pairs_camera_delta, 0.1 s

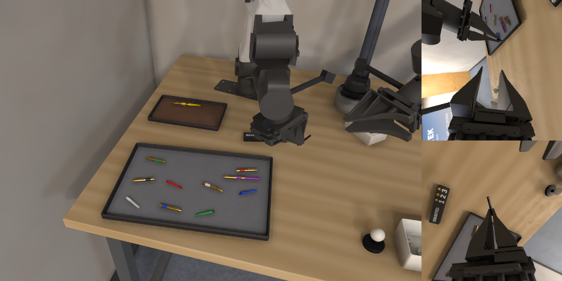R 193 -2 779, 29 78 56, 55 34 -76, 5. L 291 -38 752, -78 62 -3, 38 52 76, 36. Camera 1398, 0 -77 -64

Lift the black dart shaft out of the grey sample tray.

R: position x=+26 y=-2 z=-13 rotation rx=+4.9 ry=+13.4 rz=+6.9 grip=-4 | L: position x=+0 y=+0 z=+0
